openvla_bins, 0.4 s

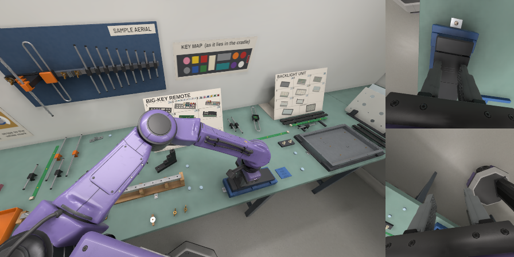R 592 258 349, 0 70 72, -42 65 -63, 50. L 215 225 628, 1 69 72, -26 -69 67, 30. Base. Head 14 46. Camera 1523, 0 -70 -71

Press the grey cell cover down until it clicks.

128 128 128 128 128 128 136 127 132 132 127 128 130 82 128 128 128 128 128
